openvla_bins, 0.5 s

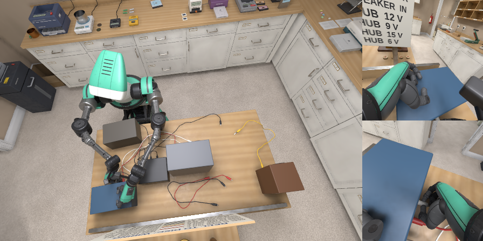R -404 397 1031, 36 69 63, -93 24 27, 0, tips 15 36 105, 18 57 108, 7 45 62, -10 43 55, -22 42 51. L -359 429 905, -71 39 59, -12 -89 45, 15, tips 17 -26 106, 17 -68 108, 6 -43 74, -10 -40 66, -22 -39 60. Base. Camera 1110, -5 -42 -90

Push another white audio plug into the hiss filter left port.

126 117 129 128 126 123 9 123 107 140 123 148 142 128 128 128 128 128 128 128 128 128 134 95 117 128 128 121 45 128 129 128 128 127 127 128 128 128 128 128 128 128 128 128 129 128 128
